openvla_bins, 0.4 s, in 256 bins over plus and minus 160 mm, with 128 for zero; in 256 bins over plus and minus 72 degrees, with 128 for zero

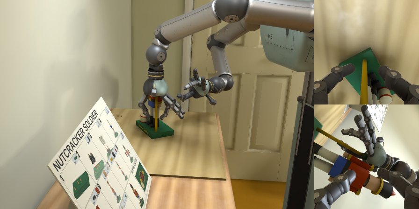R 106 -51 1473, -67 15 -72, 50 -62 -60, 33, tips 0 -26 145, 23 102 129, 0 24 147, -23 100 132. L -8 41 1390, -2 94 34, -99 -7 12, 36, tips 0 28 144, 23 -103 129, 0 -26 146, -23 -102 129. Base. Camera 590, 2 -95 -32

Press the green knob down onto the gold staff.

128 128 128 128 128 128 68 128 128 128 128 128 128 128 128 128 128 128 128 129 126 128 128 128 128 72 128 128 128 128 128 128 128 128 128 128 128 128 128 128 128
